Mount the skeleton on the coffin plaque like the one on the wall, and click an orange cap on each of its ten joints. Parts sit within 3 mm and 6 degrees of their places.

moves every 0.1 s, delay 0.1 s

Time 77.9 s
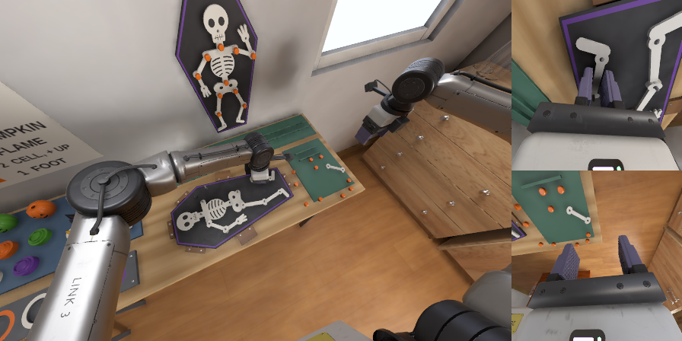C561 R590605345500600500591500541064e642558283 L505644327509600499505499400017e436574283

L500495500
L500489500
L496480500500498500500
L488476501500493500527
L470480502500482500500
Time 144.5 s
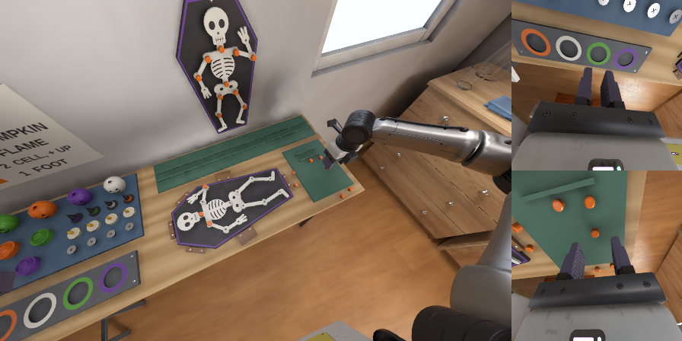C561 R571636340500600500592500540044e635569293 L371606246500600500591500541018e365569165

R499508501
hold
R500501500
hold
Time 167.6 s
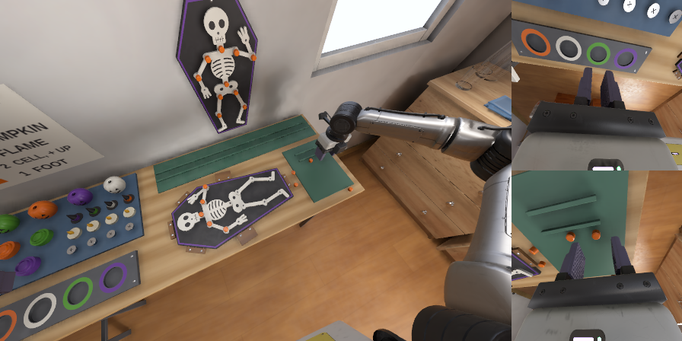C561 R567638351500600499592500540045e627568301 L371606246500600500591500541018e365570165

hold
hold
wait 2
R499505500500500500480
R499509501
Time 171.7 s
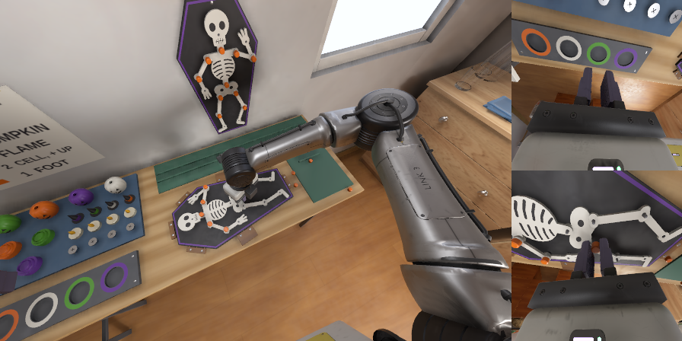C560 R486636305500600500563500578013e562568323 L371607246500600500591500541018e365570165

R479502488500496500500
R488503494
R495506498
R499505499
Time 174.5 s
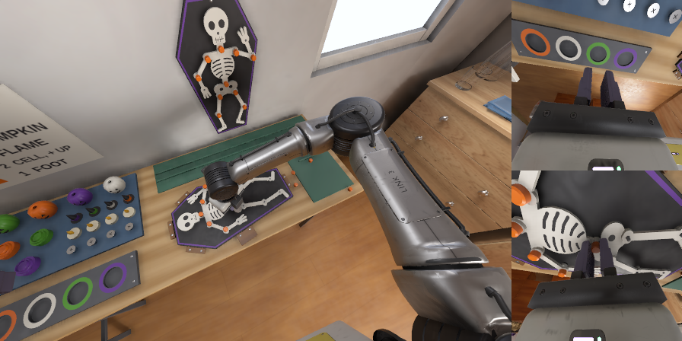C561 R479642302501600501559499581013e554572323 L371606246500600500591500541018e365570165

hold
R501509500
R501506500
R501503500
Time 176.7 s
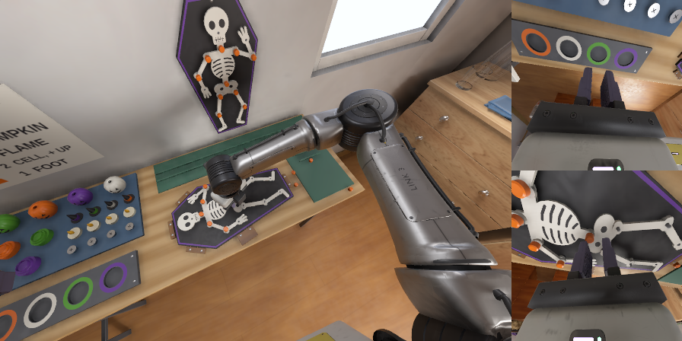C561 R483635304501600501560498580020e557567323 L371606246500600500591500541018e365569165

R556498531499509500500e561494498
R560500533499509500500
R561500534500509500500
R561501534500509500500
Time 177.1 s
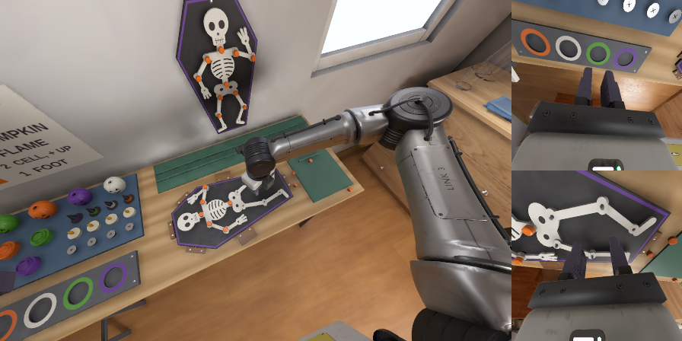C560 R506635317501600500570499572044e580566322 L371606246500600500591500541018e365570165

R561501534500510500500
R561501535500510500500e552499479
R560500534500509500500e546497478
R558499533500509500500e542499477
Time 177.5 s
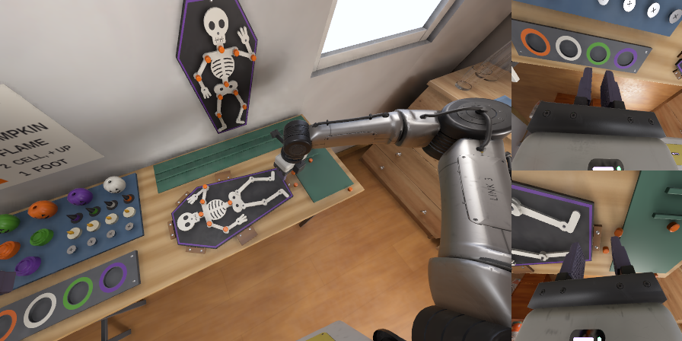C561 R531635331500600500579500562044e605566315 L371606246500600500591500541018e365569165

R553500530500508500500e535501479
R546501525500507500500e527502482
R534501519500506500500e517501488
R524503514500504500500
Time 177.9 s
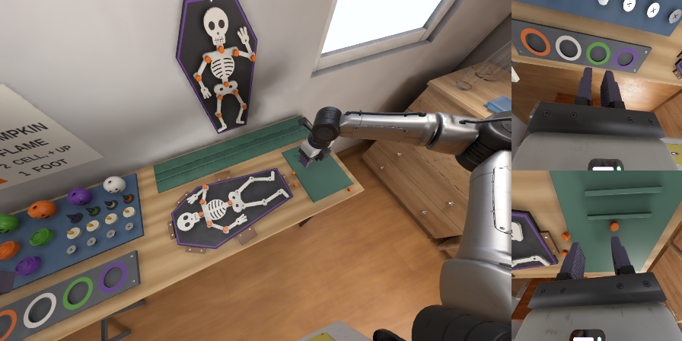C561 R552635343500600500585500553044e620566306 L371606246500600500591500541018e365569165

R512505508
R506508503500501500500
R501507501
R500505501
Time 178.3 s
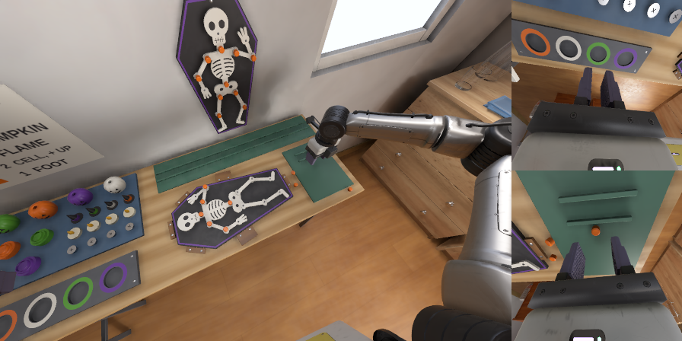C561 R557637346500600500587501550044e623567304 L371606246500600500591500541018e365570165

hold
hold
hold
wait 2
R500504499500500499480
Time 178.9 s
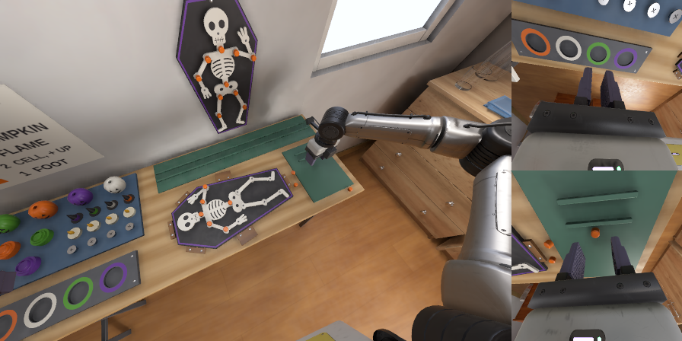C561 R557638346500600500587500550044e623568304 L371606246500600500591500541018e365570165

R500509499
R499512499
R499512500
R500511500
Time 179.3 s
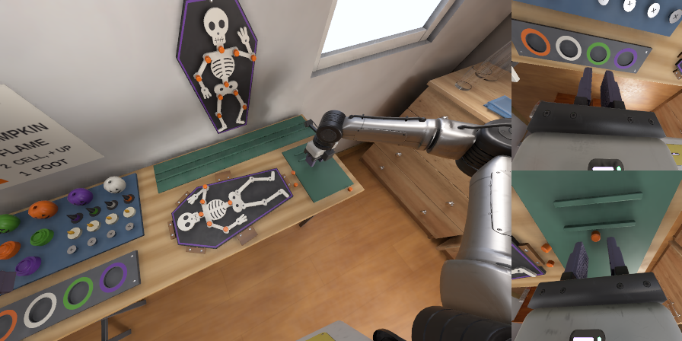C561 R557642346501600500587500550029e622569305 L371606246500600500591500541018e365570165

R501510500
R500507500
R500504500
R500502501
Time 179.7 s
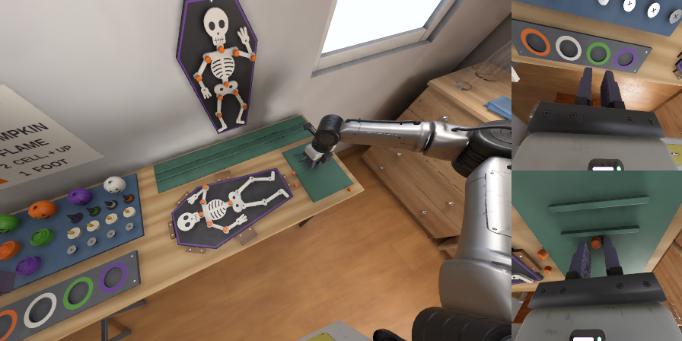C561 R557645346501600500587500550024e621571305 L371606246500600500591500541018e365570165

hold
R500500500
R500500500501500500476
R500500500
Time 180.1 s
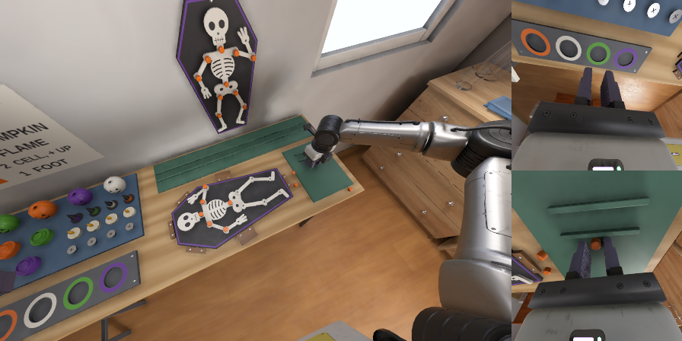C561 R557646346501600500587500550024e621571305 L371606246500600500591500541018e365570165

hold
hold
hold
hold
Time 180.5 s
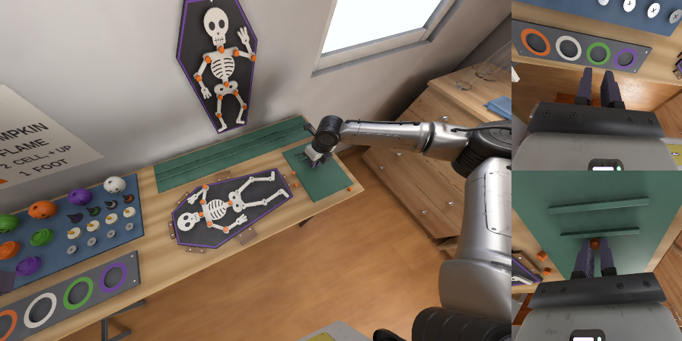C561 R557646346501600501587499550013e621571305 L371606246500600500591500541018e365570165

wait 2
R500495500
R499490499
R493480495500498500500
R484474489499496500500e496487502
R468477478499493500500e487486509
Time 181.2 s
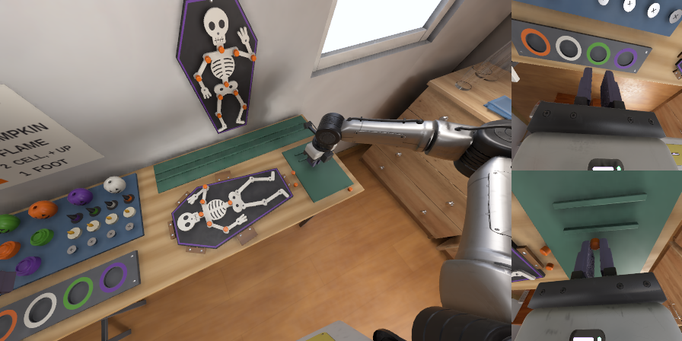C561 R556642345501600501586499551013e622570305 L371606246500600500591500541018e365570165

R454486468500490500500
R444494460500487500500
R441499458499486500500
R441500457499486500500e453499524
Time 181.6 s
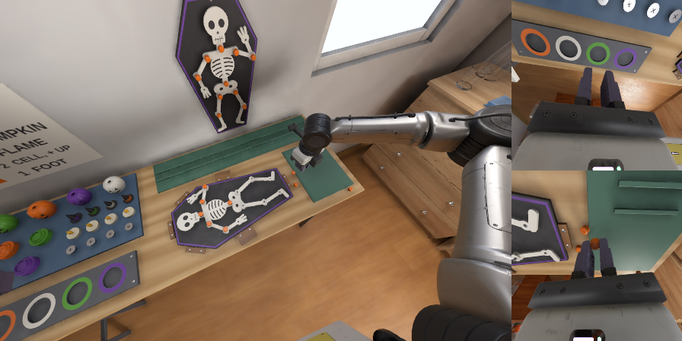C561 R539634333501600501579499562013e614565310 L371606246500600500591500541018e365570165

R441500458500486501500e448499522
R442500458500487501500e445500520 Le500501500
R444501459499487500500e441503517
R447498462499488501500e444501513
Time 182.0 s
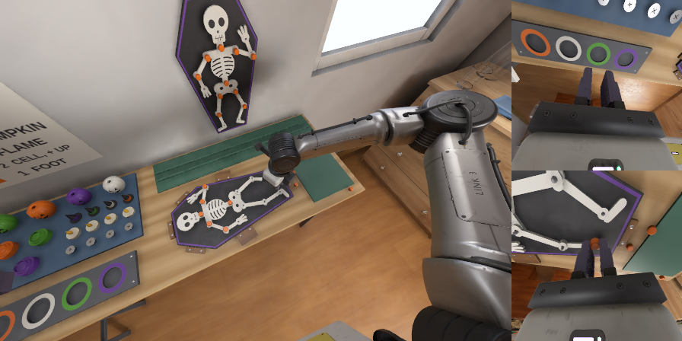C561 R515634316501600500565499576013e593565319 L371605246500600500591500542018e365570165

R454501468500489501500e448504508
R466500475500492501500e459503504
R476502482500494500500e470503502
R487504490e483502501
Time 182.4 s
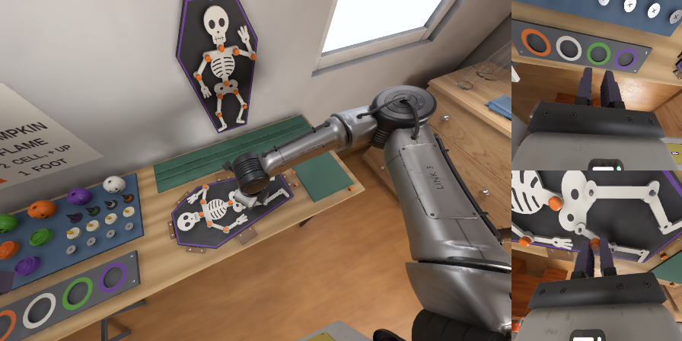C561 R496634302500600500553500585013e572566323 L371606246500600500591500541018e365570165

R494506496
R498504499
R500505500500499500500
hold
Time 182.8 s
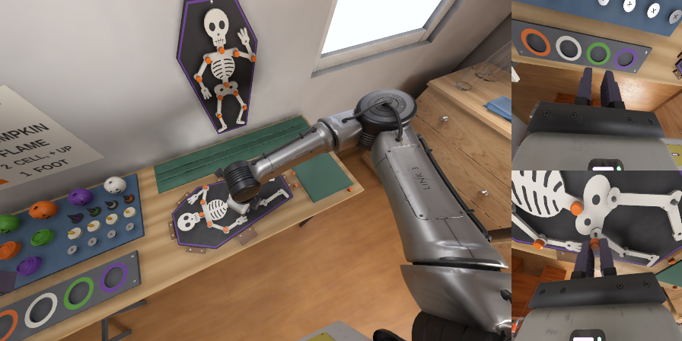C561 R492637299500600500551500586013e566568324 L371607246500600500591500541018e365570165

hold
hold
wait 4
R500502500500500501500
R500504500
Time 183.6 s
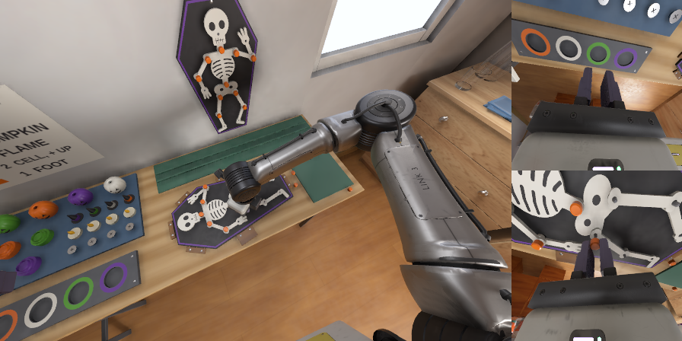C561 R492637299500600500550500587013e567568324 L371607246500600500591500541018e365570165

R501506500
R500507500
R500507500
R500507500
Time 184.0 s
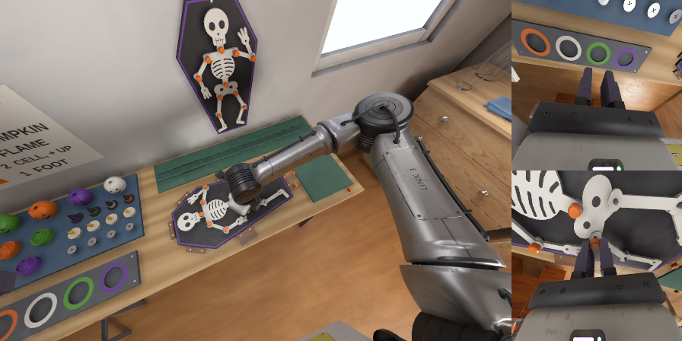C561 R492640299499600500550500587013e567570324 L371607246500600500591500541018e365570165

R500506500
R500505500
hold
hold
R500504500 Le500506500
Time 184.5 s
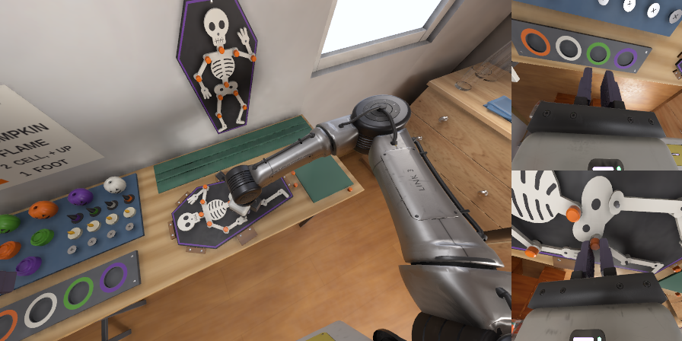C561 R492642299499600500550500587013e567571323 L371607246500600500591500541018e365570165

R500507500
R500509500
R500512500
hold
